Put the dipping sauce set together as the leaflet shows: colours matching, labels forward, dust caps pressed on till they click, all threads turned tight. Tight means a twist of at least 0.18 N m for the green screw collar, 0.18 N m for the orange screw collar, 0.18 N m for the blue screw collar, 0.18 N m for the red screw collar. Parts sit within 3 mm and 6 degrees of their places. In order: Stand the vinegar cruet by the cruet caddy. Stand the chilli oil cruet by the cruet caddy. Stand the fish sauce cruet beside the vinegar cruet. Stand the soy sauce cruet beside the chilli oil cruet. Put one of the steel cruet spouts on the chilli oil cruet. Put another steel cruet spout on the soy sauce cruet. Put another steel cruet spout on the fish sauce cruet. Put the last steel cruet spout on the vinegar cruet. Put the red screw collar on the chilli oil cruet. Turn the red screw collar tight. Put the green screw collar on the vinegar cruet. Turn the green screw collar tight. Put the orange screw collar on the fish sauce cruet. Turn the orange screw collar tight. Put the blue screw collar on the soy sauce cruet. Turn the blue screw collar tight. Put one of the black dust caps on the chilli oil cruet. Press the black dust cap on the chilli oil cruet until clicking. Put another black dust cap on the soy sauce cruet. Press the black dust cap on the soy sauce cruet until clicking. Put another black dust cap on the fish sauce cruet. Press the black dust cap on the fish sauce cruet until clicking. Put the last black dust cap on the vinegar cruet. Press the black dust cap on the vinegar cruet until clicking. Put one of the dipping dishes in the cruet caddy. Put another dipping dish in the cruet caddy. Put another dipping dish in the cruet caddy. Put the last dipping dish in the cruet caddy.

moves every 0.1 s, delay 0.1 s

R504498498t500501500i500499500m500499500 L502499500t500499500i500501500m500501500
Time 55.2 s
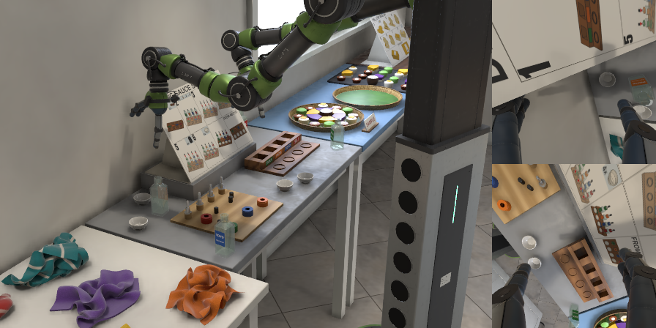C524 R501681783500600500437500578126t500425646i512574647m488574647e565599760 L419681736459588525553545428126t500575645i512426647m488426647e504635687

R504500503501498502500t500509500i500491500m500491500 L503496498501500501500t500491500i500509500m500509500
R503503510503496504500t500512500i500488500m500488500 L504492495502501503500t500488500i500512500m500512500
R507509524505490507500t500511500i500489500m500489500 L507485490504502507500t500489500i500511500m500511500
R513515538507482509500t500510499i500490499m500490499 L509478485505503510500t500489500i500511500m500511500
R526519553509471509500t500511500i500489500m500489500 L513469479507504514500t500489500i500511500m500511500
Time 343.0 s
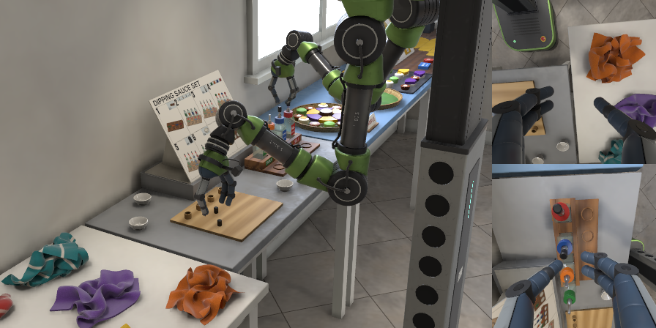C524 R533687829504600498589495455027t500474648i512518646m488518646e595666759 L480693625500600500437500422059t500538645i512462646m488462646e567678626

R487508448500489500500t500506498
R482517434500486500500
R478521425500484500500
R477523421500483500500
R476524419500483500500
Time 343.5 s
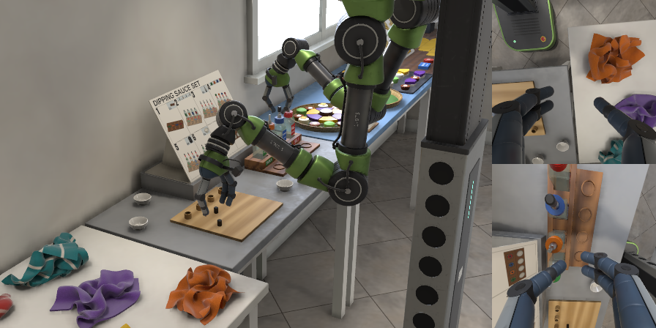C524 R527691805505600499596495471021t500480646i512518646m488518646e597671748 L481693625500600500437500422059t500538645i512462646m488462646e567678626

R476524419499483500500
R474525420499482500500
R471525421499482500500
R468525422499482500500
R466525423499482500500
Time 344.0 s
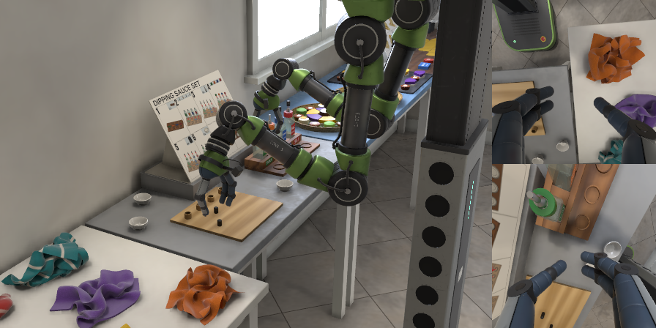C524 R515703769506600500600494499021t500480646i512518646m488518646e603676732 L481693625500600500437500422059t500538645i512462646m488462646e567678626

R463525425499482501500
R460525426499482501500
R458524428500482501500
R455524429500482501500
R454525430499482501500
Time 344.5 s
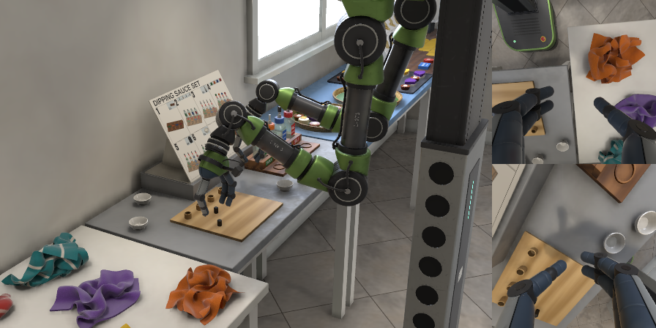C524 R501712741506600502597494522021t500480646i512518646m488518646e599675728 L480693625500600500437500422059t500538645i512462646m488462646e567678626

R452524431499483501500
R451524432499483501500
R453522436499484501500
R458520443499485501500
R467515456499488501500
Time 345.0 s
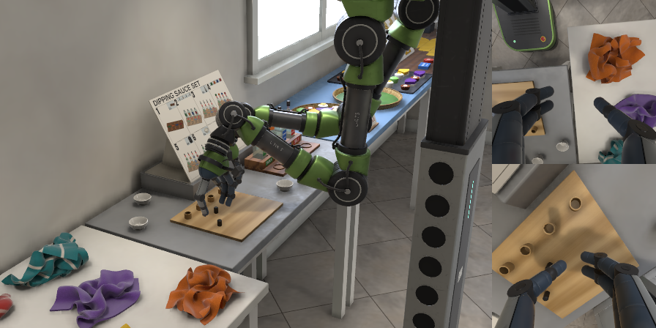C524 R481723710505600503588494547021t500480646i512518646m488518646e580668720 L480694624500600500437500422059t500538645i512462646m488462646e567678626

R477510469499491501500
R486505482
R494502491
hold
hold
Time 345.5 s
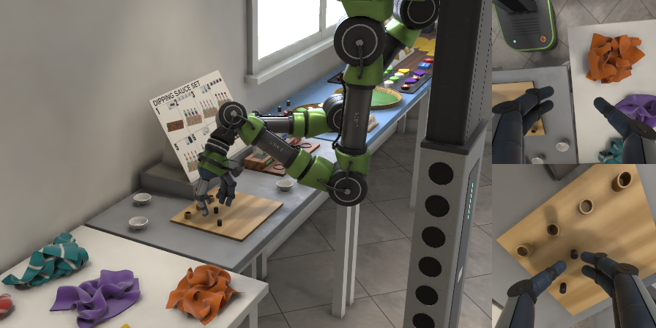C524 R475726701505600503584494554021t500480646i512518646m488518646e573664718 L480694624500600500437500422059t500538645i512462646m488462646e567678626

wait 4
R501499502
hold
hold
hold
R502504501
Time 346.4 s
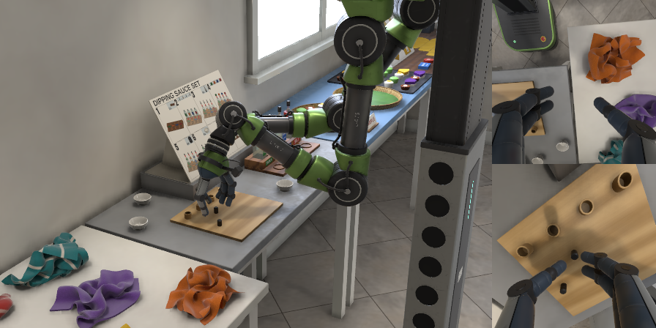C524 R474726702505600503584495554021t500480646i512518646m488518646e573664718 L480694624500600500437500422059t500538645i512462646m488462646e567678626

R502509501
R502516501
R501520500
R501521500
R501517500
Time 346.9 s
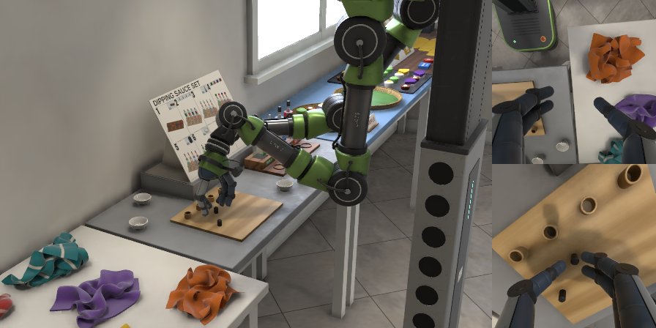C524 R474732702505600503584495554021t500480646i512518646m488518646e572663718 L480694624500600500437500422059t500538645i512462646m488462646e567678626

R502510500
hold
hold
hold
hold
Rt500506499i500496500m500496500
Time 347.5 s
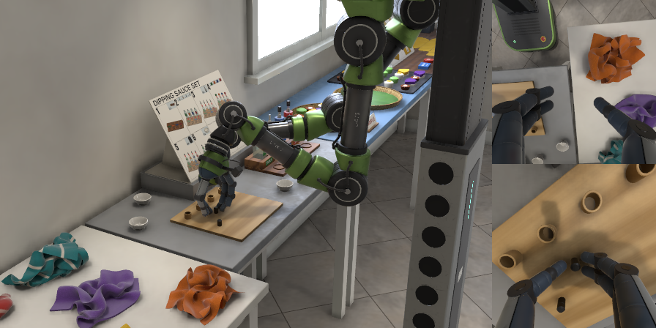C524 R475736702504600503584495554021t500480646i512518646m488518646e572663718 L480694624500600500437500422059t500538645i512462646m488462646e567678626

R501500501500499500500
Rt500506500
Ri500496500m500496500
Rt500502499i500498499m500498499
Rt500501500i500498500m500498500
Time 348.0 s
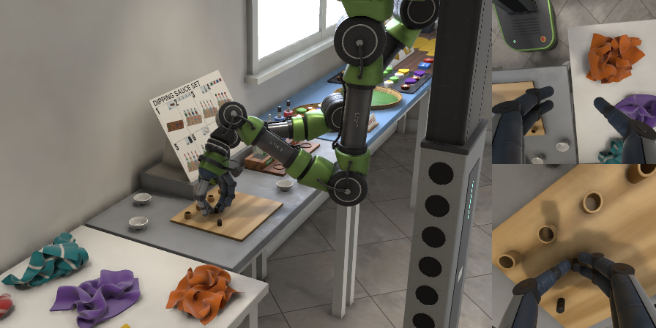C524 R475736702505600503584495554010t500487646i512514646m488514646e572663718 L480694624500600500437500422059t500538645i512462646m488462646e567678626

Rt500503499
R501498500t500503499i500499500
R501493500
R501485500500501501500m500497499
R501470500
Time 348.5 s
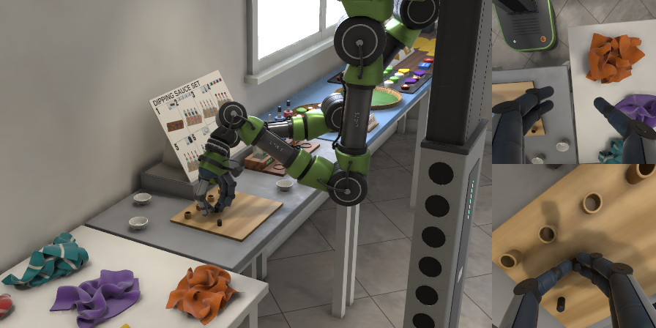C524 R474734702504600503584495554007t500489644i512512646m488514647e572663718 L480694624500600500437500422059t500538645i512462646m488462646e567678626

R503458502t500501500
R507451512500502500500
R512451526500505500500
R520456545500510499500
R526463560500513499500
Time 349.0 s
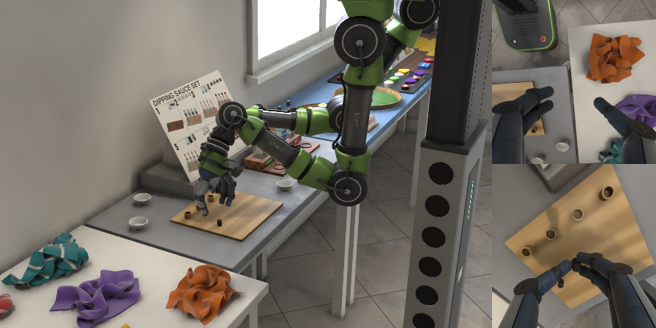C524 R476718706503600503586496551007t500489645i512512646m488513646e575665719 L480694624500600500437500422059t500538645i512462646m488462646e567678626

R530467569500515499500
R532469573500515499500
R533470574501516499500
R533471575501516500500
R533473575501516500500
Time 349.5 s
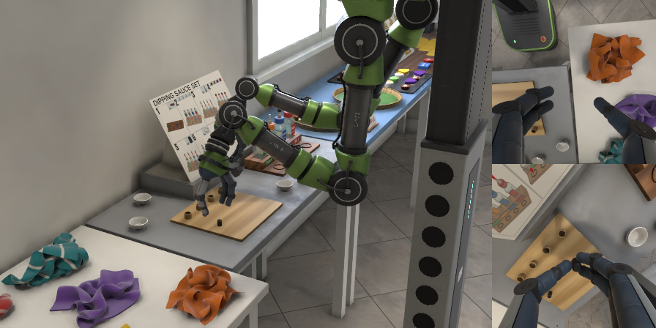C524 R488704735504600501595495532007t500489645i512512646m488513646e584670727 L480694625500600500437500422059t500538645i512462646m488462646e567678626

R533474576500516500500
R533477576500516499500
R533478577500516499500
R533481577501516499500
R533483577501517499500
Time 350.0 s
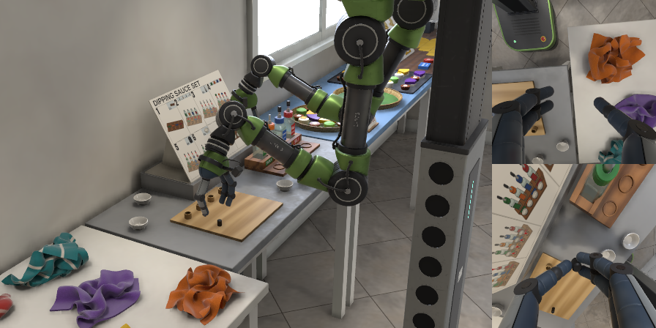C524 R501694770505600500600495507007t500489645i512512646m488513646e589670738 L480694625500600500437500422059t500538645i512462646m488462646e567678626

R534485577501517500500
R534486577500517500500
R533487576500516500500
R531489572501515499500
R527494561501513499500
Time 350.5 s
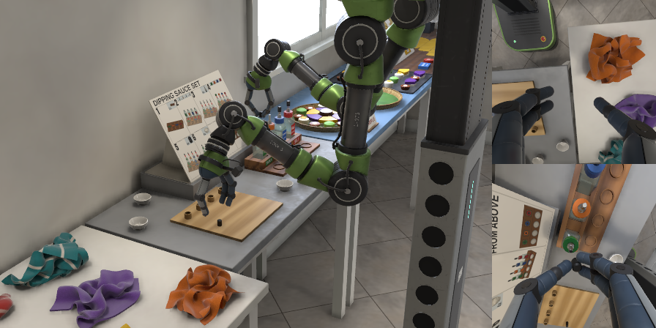C524 R512689799504600499599495486007t500489645i512512646m488513646e589668747 L481693625500600500437500422059t500538645i512462646m488462646e567678626

R522500548501510500500
R514507530501507500500
R508511516
R503510505
hold
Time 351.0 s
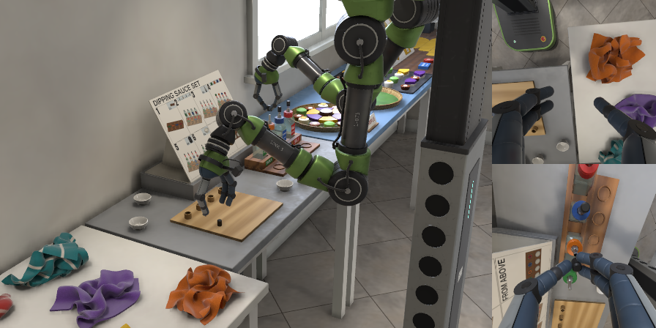C524 R519690815505600499596495474007t500489645i512512646m488513646e590666755 L481693625500600500437500422059t500538645i512462646m488462646e567678626

hold
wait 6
R501499498
hold
Rm500497499
hold
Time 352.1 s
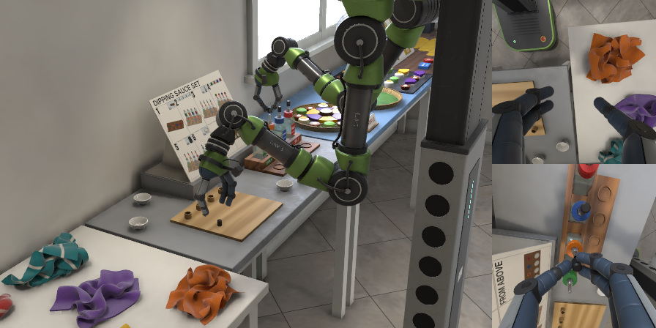C524 R519691815505600499596495474007t500489645i512512646m488513646e591666755 L481693625500600500437500422059t500538645i512462646m488462646e567678626

hold
R501500500498500499500
R501501501497500498500
R502503502
R501505501499500498500
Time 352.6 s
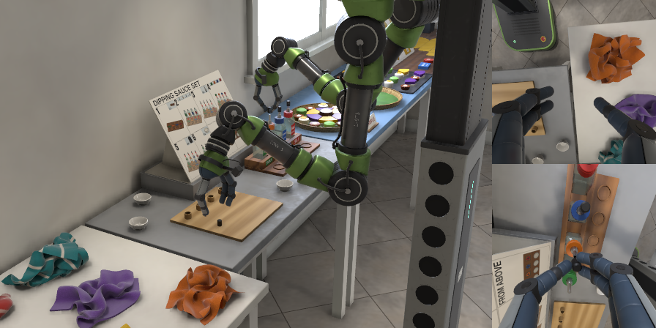C524 R519691815506600498596494474007t500489645i512512646m488512646e590666755 L481693625500600500437500422059t500538645i512462646m488462646e567678626

R501508500
R501510499
R501510499500500500500
R501508499
R501505500
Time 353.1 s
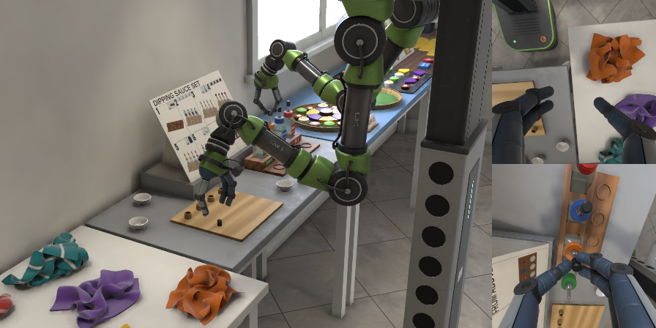C524 R519695815508600497596492474006t500489645i512512646m488512646e590666755 L481693625500600500437500422059t500538645i512462646m488462646e567678626

hold
hold
R501500499
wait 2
Rt500501500m500499500
Rt500501500m500500501
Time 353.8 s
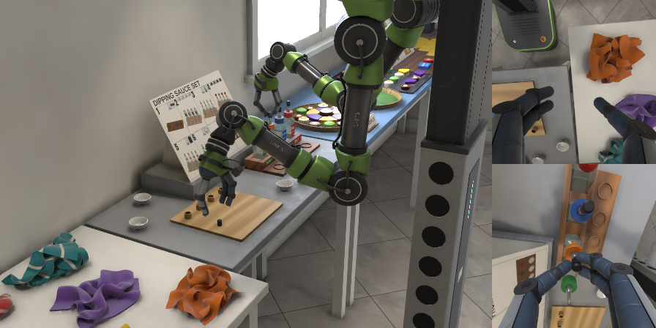C524 R519697815508600497596492474006t500489645i512512646m488512646e590666755 L481693625500600500437500422059t500538645i512462646m488462646e567678626

Rt500498500i500502500m500502500
Rt500497500i500503500m500503500
R501501499t500495500i500505500m500504499
R501502499t500495500m500504500
R501503499t500495500m500503500
